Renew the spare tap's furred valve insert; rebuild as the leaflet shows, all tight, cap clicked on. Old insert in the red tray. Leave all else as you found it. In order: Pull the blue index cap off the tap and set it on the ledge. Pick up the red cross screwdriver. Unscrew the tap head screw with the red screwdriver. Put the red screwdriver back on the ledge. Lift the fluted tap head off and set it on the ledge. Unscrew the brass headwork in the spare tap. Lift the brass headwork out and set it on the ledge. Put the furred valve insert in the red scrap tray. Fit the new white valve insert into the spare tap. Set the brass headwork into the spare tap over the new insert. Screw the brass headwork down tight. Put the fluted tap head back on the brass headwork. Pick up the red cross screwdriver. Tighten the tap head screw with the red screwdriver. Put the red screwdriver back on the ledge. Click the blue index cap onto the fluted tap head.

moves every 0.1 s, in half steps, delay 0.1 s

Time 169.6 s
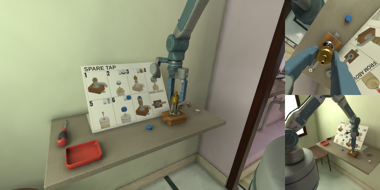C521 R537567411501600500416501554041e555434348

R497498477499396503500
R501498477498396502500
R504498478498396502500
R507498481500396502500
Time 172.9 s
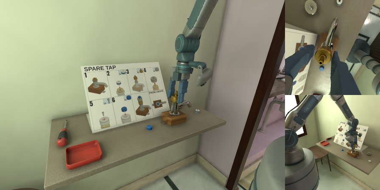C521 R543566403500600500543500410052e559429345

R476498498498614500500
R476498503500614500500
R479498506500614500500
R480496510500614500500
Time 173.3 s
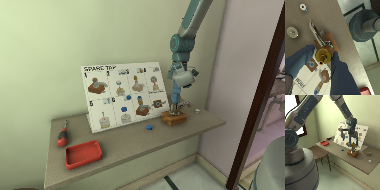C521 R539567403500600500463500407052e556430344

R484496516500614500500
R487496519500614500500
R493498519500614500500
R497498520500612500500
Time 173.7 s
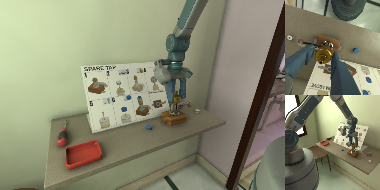C521 R535566406501600500407501464052e555432346

R503498521500612500500
R507498520500614500500
R511498520502614500500
R515498517502614499500
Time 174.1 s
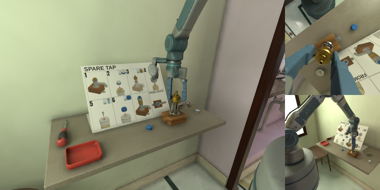C521 R535566411501600499410501544052e555434348

R520496512500614500500
R522496508500614500500
R523498503500612500500
R521498498501610498500
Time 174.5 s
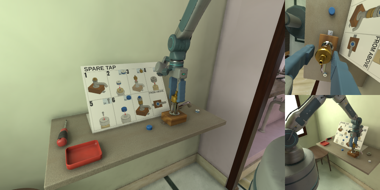C521 R539566414500600499471501596052e557435350

R519498491500600498500
R515496488502586498500
R509496489502562499500
R505496491500538500460
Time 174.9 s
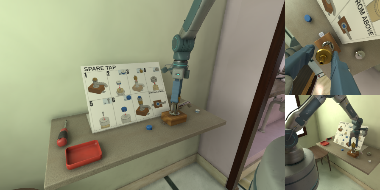C521 R543567413500600499542501591052e559434349

R501498495500518500460
R499498496500506500460
R499498496
R499498496499498498490
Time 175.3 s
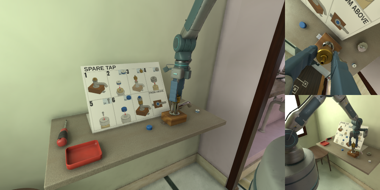C521 R544566413500600500558500581041e560434349

R499498496499498498490
R499498496500498500490
R498498497500490500500
R496498498500476500500
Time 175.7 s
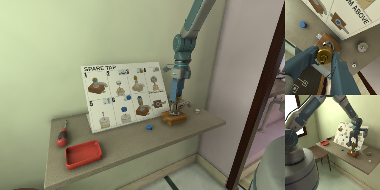C521 R544566413500600500557500582041e560434349

R493498500500454500500
R488498500500434500500
R485498501500414500500
R482498497501400502500
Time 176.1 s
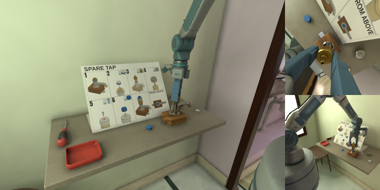C521 R542566413500600500531500595041e559434349

R481498495500396502500
R482498491500396502500
R484498488500396502500
R485498485499394502500
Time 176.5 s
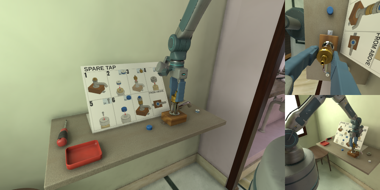C521 R539566413501600500459500591041e557435349

R488498482499394502500
R490498482500396503500
R494498480499396503500
R498498479499396503500
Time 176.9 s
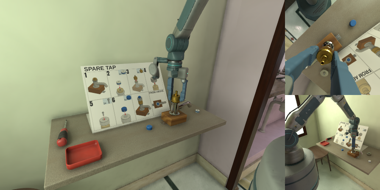C521 R536566410501600500407501538041e555433347

R502498479498396502500
R504498480500396502500
R507498481500396502500
R511498483499396502500
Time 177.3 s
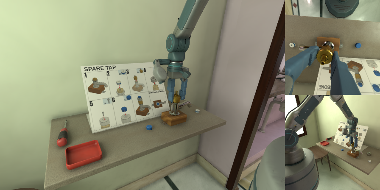C521 R536566407501600501407501464041e555431346

R514498485497394501500
R515498487499394499500
R517498490500396500500
R517498494500396500500
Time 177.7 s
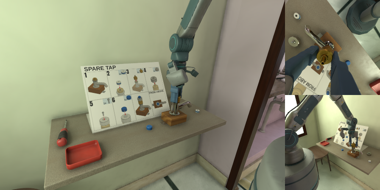C521 R539566404500600501458501409041e557430345

R518498497499394498500
R518498501500394498500
R518498504500396498500
R515498507501398498500
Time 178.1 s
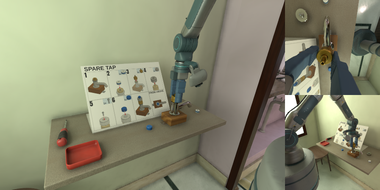C521 R542566404499600500531500405041e559429345

R511498508501406498500
R509498508501420498500
R505498506502444499500
R502498503502464499500
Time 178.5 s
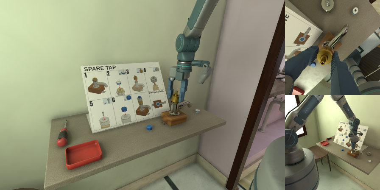C521 R545566406500600499584500445041e560430346

R500498500502482499500
hold
hold
R499498498500500500511
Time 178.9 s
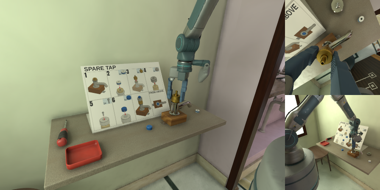C521 R545566406500600500592500460041e560430346

hold
hold
hold
R498498496500502500500
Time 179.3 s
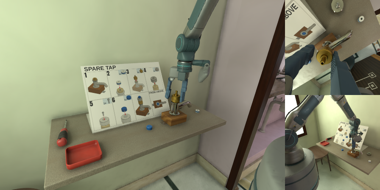C521 R546566406500600499592500460052e560430346

R501498493500512500500
R502496490500526500500
R500496487502548499500
R494496485502572499500
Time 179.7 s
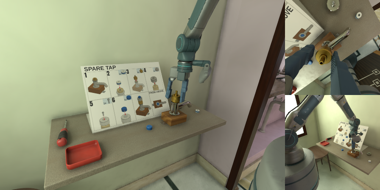C521 R546566405500600500586500448052e561430346

R486498483500592500500
R481498485500606500500
R477498488500612500500
R475498493500614500500
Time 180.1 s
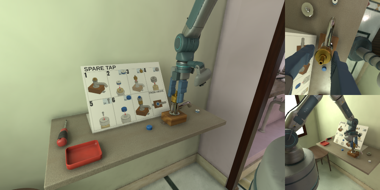C521 R543566403500600501534501406052e559429344

R476498498498614500500
R476498503498614500500
R479498508500614500500
R481498512500614500500
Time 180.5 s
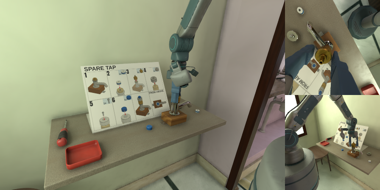C521 R538566403500600500454500411052e556430344

R486496514500614500500
R487496518500614500500
R493498519500614500500
R497498520500614500500
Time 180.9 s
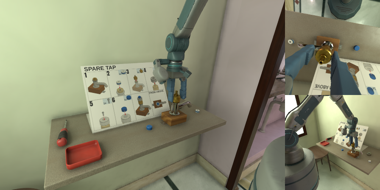C521 R535566407501600500403501474052e555432346

R503498521502614500500
R507496520502614500500
R511498518500612500500
R515498517500612500500
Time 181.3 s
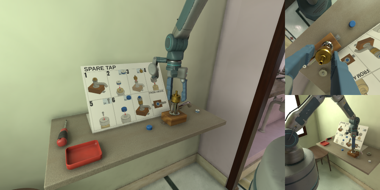C521 R536566412500600500415501553052e555434348

R520498512500614500500
R522496508501614498500
R523496503501614498500
R523498498501610498500
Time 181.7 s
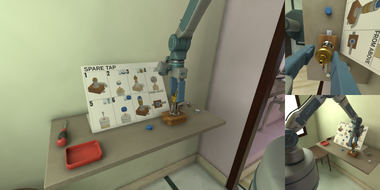C521 R540566414500600499481501598052e557435349

R519498491500600500500
R513498488500586500500
R507496489502562499500
R505498491501538497460
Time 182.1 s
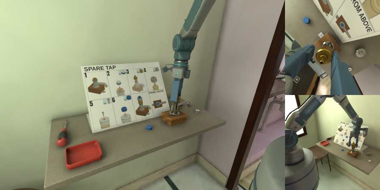C521 R543566413499600499548501588052e559434349

R503498493499518498460
R501498494500506500460
R499496496500500500490
R499496496500496500490
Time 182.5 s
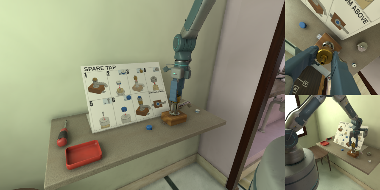C521 R544566413500600500558500581041e560433349

R498496497500488500490
R496496498500476500500
R493496500500454500500
R488496500500432500500
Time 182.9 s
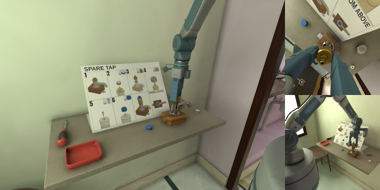C521 R543566413500600500548500588041e559434349

R484496499500412500500
R482496497500400500500
R481496495500394500500
R482496491500394502500
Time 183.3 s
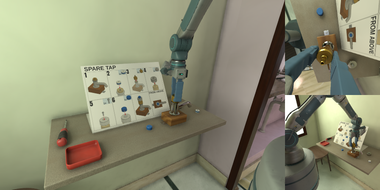C521 R540566414501600500487500599041e558434349

R484496488500394502500
R485496485499394502500
R488496482499394502500
R490496482500394503500
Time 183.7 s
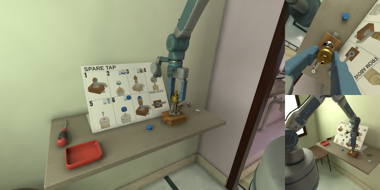C521 R537566412501600500422501562041e556434348

R494496480499396503500
R498496479499396503500
R502496479500396502500
R504496480500396502500
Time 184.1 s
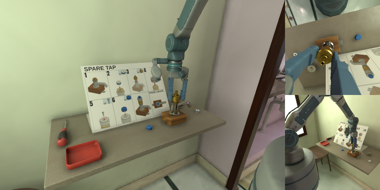C521 R536566408501600501400501491041e555432346

R507496481498396502500
R511496483497396501500
R514496485497394501500
R516496488500394500500
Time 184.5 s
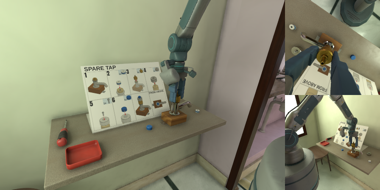C521 R537566405500600501433501425041e556430345

R516496491500396500500
R517496494500396500500
R518496497499394498500
R518496501500394498500
